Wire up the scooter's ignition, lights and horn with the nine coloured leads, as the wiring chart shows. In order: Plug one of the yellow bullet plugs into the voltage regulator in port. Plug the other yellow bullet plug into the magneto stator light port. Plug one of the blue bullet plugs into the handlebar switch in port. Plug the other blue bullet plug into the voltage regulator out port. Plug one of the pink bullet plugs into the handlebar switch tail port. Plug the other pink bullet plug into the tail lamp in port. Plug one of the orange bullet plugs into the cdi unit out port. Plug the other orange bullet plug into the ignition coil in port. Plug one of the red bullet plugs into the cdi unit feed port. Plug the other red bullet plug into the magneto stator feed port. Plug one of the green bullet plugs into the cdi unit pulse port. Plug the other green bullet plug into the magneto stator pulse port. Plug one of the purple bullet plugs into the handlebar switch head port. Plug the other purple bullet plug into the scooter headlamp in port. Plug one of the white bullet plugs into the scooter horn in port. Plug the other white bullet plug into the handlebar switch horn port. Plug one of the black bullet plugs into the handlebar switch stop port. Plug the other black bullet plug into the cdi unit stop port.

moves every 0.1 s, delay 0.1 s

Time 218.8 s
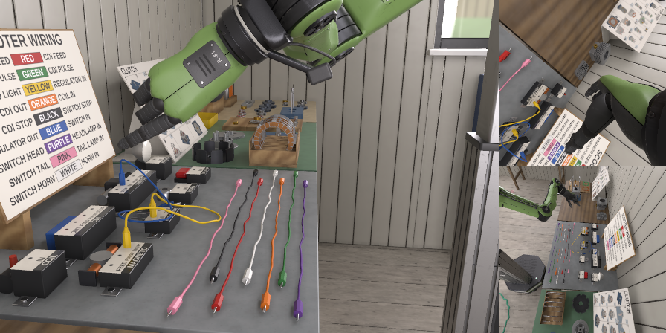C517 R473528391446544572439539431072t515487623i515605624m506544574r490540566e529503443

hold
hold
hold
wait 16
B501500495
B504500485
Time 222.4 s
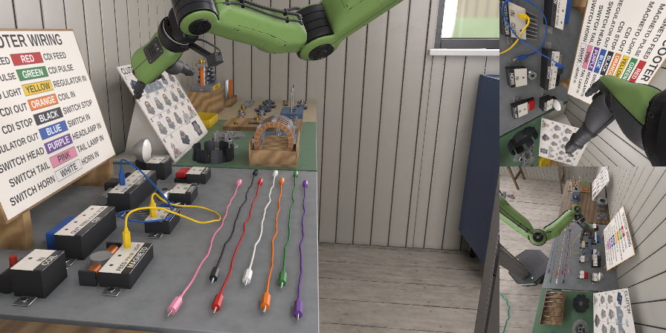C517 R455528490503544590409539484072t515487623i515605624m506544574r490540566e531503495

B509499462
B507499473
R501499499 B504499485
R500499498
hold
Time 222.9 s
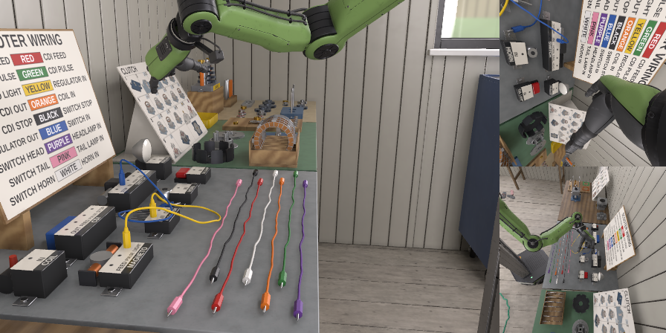C517 R459528506512544589408539493072t515487623i515605624m506544574r490540566e535503504

R501500500500500500500
R500500500
hold
hold
hold
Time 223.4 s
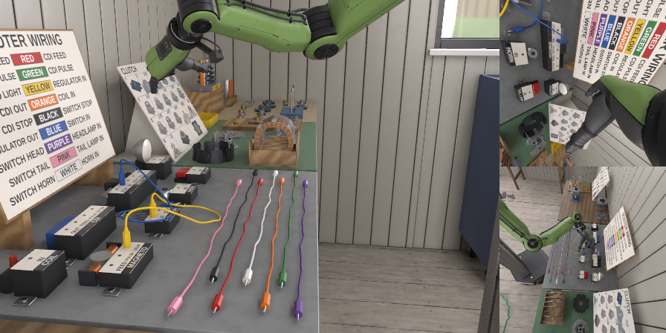C517 R459528506512544589408539493072t515487623i515605624m506544574r490540566e535503504

hold
hold
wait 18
R496506490498497498500t500507502i500495502
R492513479495493496500t500516502i500483502
R489517469494490495500t500515501
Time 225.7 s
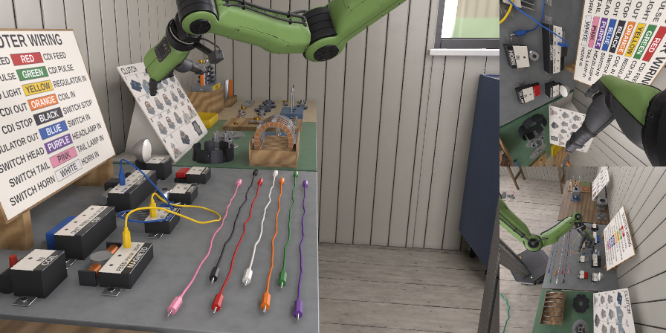C517 R458529503510546588409540489066t515491624i515602625m506544574r490540566e535504503

R487519464493488494500t500510500i500490500
R486521460493487494500t500509499i500491499
R486522458493487494500t500512500i500490500
R486522458493487495500t500512500i500489500
R486523457494487495500t500511500i500488500
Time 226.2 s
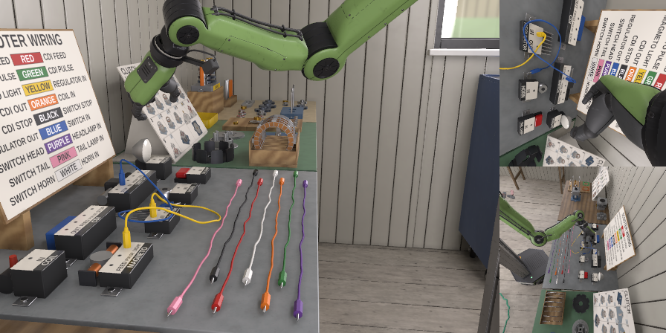C517 R450541483497556583419547465034t515512625i515580626m506544574r490540566e533512488

R488524457494487495500t500509500i500487500
R489525457494488496500t500509500i500494500
R490526458494489496500t500509500i500494500
R492527459494490496500t500504499i500493499
R495527460494492497500t500502500i500497500
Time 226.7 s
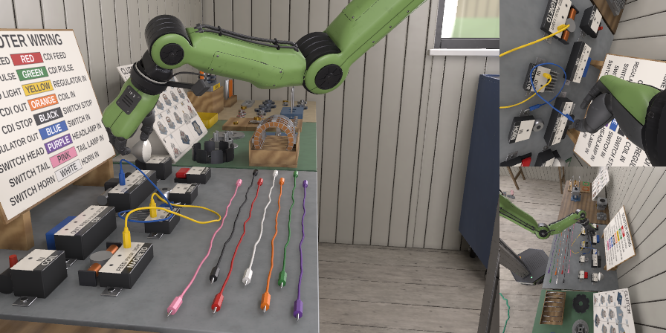C517 R444554461486565575433549444013t515527625i515566626m506544574r490540566e531517471

R497527462494494497500t500505499i500495499
R499526467494495497500t500501500i500502500
R500524472495497498500
R501520477496498498500
R502516481497499499500
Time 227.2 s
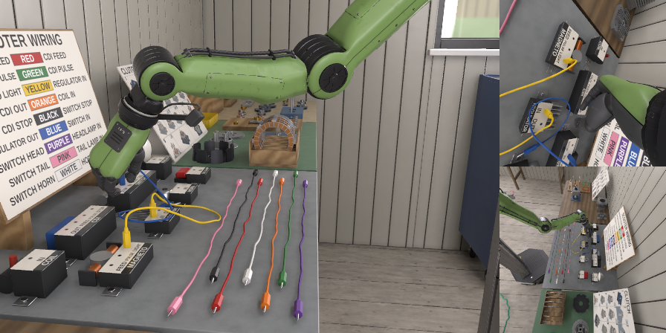C517 R443568443483573566441547434010t515529624i516564625m506544574r490540566e530517457

R502509488498499499500
hold
hold
hold
R500505501501497500500
R501511502502495500500
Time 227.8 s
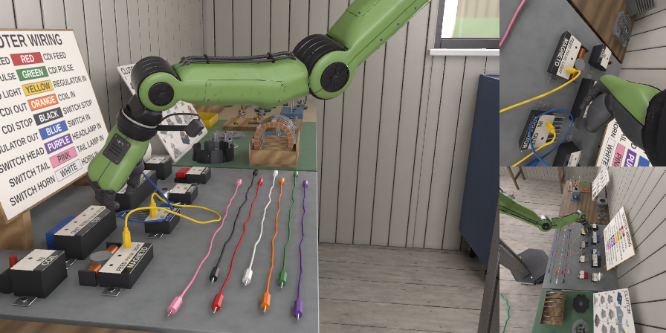C517 R444572439483575565443546432010t515529624i516565625m506544574r490540566e530517453

R501517504503493499500
R501519505504492499500
R500519506503494499500
R499517507
R498512505
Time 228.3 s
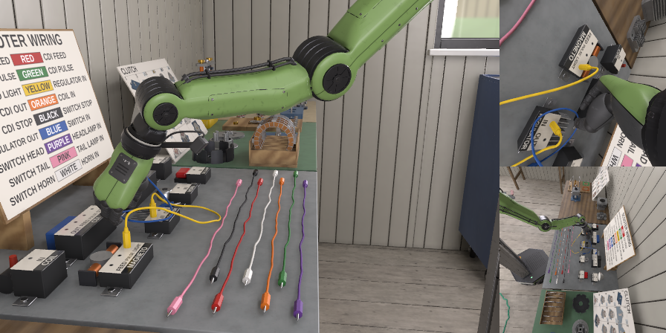C517 R444580442477571566451551429010t515529624i516565625m506544574r490540566e530518453

R498508504
hold
R500501500
hold
Rt500504500i500496500
hold
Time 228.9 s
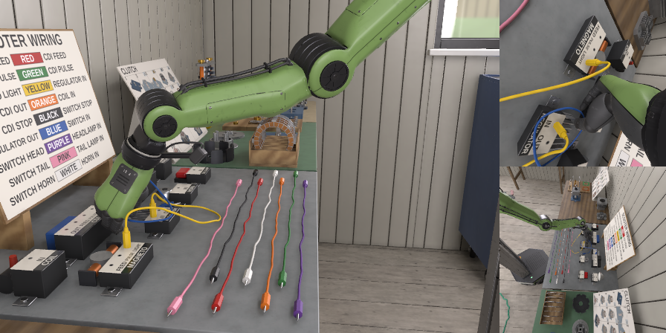C517 R443584444477571566452551429010t515529624i516565625m506544574r490540566e529516453

Rt500504500i500495500
Rt500504500i500495500
Ri501495500
Rt500504500i501495500
Rt500504500i501495500
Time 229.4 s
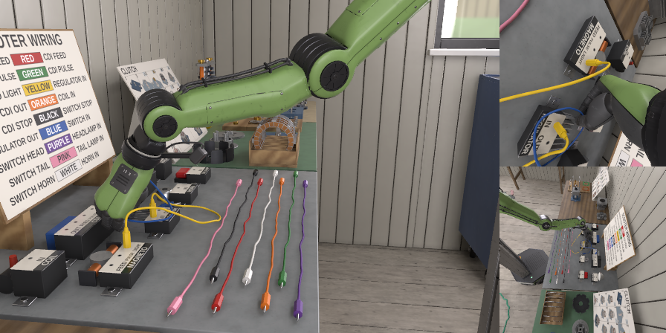C517 R443584443477571566452551429001t515535624i516557626m506544574r490540566e529516453

Ri500495500
Rt499504500i500496500
Rt500504500i501494498
R500495500t500505500
R500488501501500500500t500506500
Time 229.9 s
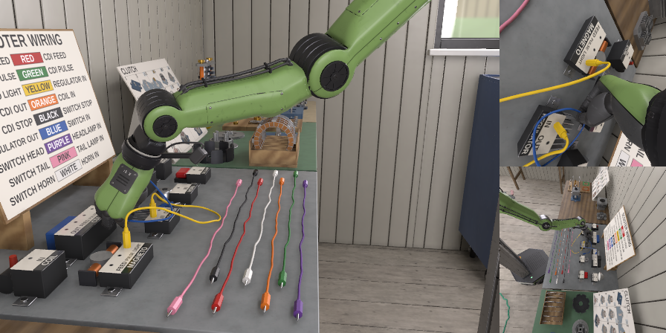C517 R443584443477571566452551429000t515539625i517552626m506544574r490540566e529516453

R501479502502499500500t499507499i500496499
R502472502503499500500t500505499i500499500
R503468502504498500500t500509496i501492497m500500499r500501499
R502466502504498500500t502517494i503484494m500500497r500500497
R503467503504498500500t502521492i503481492r500500497
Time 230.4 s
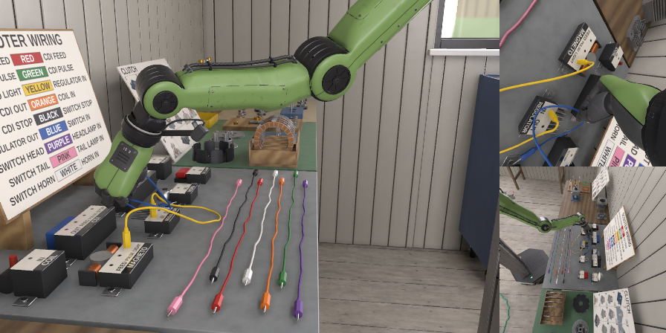C517 R444572444475568569453553430000t515540625i517552626m506544574r490540566e531518456

R505468505505496500500t501524492i503481492m500500497r500500497
R509469507507493499500t501523492m500500497r500500497
R512469508509490499500m500500497r500500497
R514470509510487499500m500500497r500500497
R515471510511486500500m500500497r500501497
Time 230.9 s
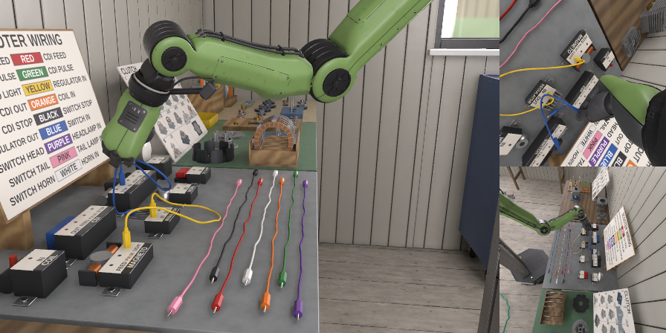C517 R447555446467561572461561431000t515541626i517551626m506544569r490540560e532520461

R515472510512486500500m500500497
R514473510512486499500m500500497r500501498
R513474509512486499500
R512476509511486500500m500501498r500501499
R511479508510488500500r500501499
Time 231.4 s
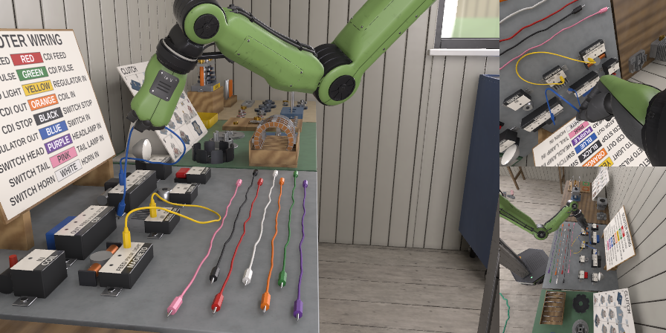C517 R454539451448545572479575437000t515541626i517551626m506544564r490542557e536522469

R509483507509490500500r500501499
R506489505506494500500
R503495503503497500500
hold
hold
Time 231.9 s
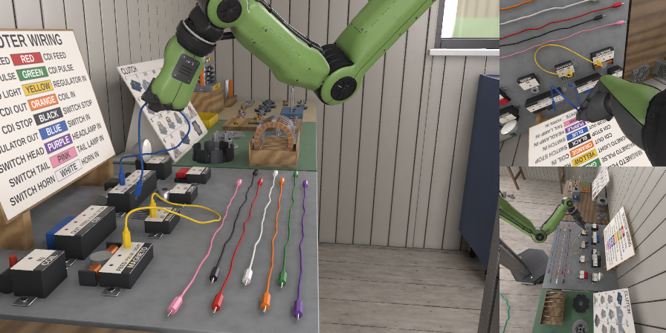C517 R457531453436536568488583445000t516541626i517551626m506545563r490543556e538522474

hold
hold
hold
hold
hold
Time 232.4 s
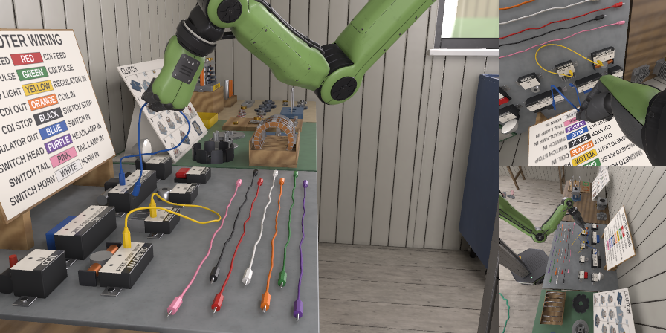C517 R457531454436536568488583445000t516541626i517551626m506545563r490543556e538522474

R504498504504497499500
R509496509507494499500
R514495513510491499500
R516494515513488499500
R516493516514487499500
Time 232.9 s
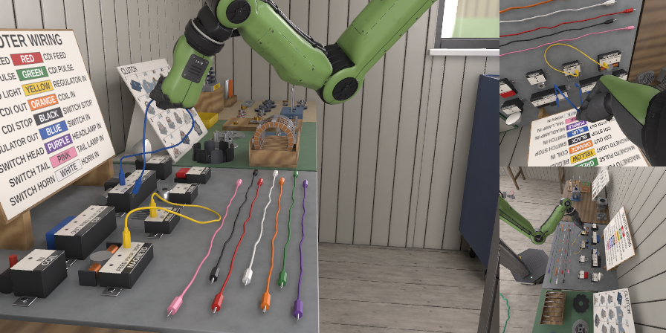C517 R460530457431530566493588452000t516541626i517551626m506545563r490543556e540522478

R515494515514488499500
R514495515514488499500
R514497515514488499500
R515500515514489499500
R516503516514489498500
